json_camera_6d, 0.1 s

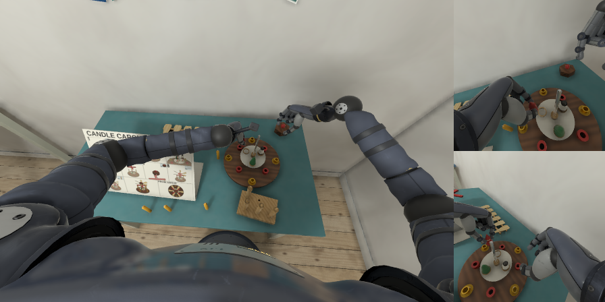R 222 -95 670, -39 58 71, -37 -81 45, 21, tips 15 22 124, 15 72 125, 6 43 74, -10 40 66, -22 39 60. L 68 -46 716, 40 47 79, 4 85 -53, 4, tips 15 -31 124, 17 -57 126, 6 -44 68, -10 -41 61, -22 -40 55. Base. Camera 753, 0 -53 -85
{"right": {"position": [0.222, -0.095, 0.670], "rotation": [-0.841, 0.087, -0.534, -0.370, -0.812, 0.452], "gripper": 0.021, "thumb": [0.015, 0.022, 0.124], "index": [0.015, 0.072, 0.125], "middle": [0.006, 0.043, 0.074], "ring": [-0.010, 0.040, 0.066], "little": [-0.022, 0.039, 0.060]}, "left": {"position": [0.068, -0.046, 0.716], "rotation": [0.916, -0.239, -0.322, 0.037, 0.850, -0.526], "gripper": 0.004, "thumb": [0.015, -0.031, 0.124], "index": [0.017, -0.057, 0.126], "middle": [0.006, -0.044, 0.068], "ring": [-0.010, -0.041, 0.061], "little": [-0.022, -0.040, 0.055]}, "base": [0.000, 0.000, 0.000]}

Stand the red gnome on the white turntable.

{"right": {"position": [0.222, -0.095, 0.670], "rotation": [-0.841, 0.086, -0.534, -0.370, -0.812, 0.452], "gripper": 0.021, "thumb": [0.015, 0.022, 0.124], "index": [0.015, 0.072, 0.125], "middle": [0.006, 0.044, 0.074], "ring": [-0.010, 0.041, 0.066], "little": [-0.021, 0.039, 0.060]}, "left": {"position": [0.086, -0.034, 0.747], "rotation": [0.913, -0.283, -0.294, 0.096, 0.849, -0.519], "gripper": 0.000, "thumb": [0.016, -0.035, 0.124], "index": [0.016, -0.052, 0.124], "middle": [0.006, -0.044, 0.068], "ring": [-0.010, -0.041, 0.061], "little": [-0.021, -0.040, 0.055]}, "base": [0.000, 0.000, 0.000]}
